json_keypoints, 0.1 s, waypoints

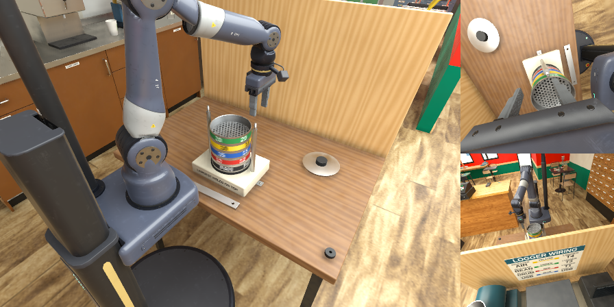R 424 -140 307, -1 1 -100, -100 -3 1, 62. Base. Camera -257 -542 758, 61 47 -63, 60 -80 -1
{"arm": {"points": [425.7, -141.0, 427.0, 465.4, -138.6, 306.5, 383.2, -141.5, 307.5]}, "base": [0.0, 0.0, 0.000]}

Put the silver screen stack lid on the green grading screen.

{"arm": {"points": [474.7, -181.5, 410.3, 515.1, -180.0, 290.0, 432.9, -182.9, 290.5]}, "base": [0.3, -0.7, 0.000]}
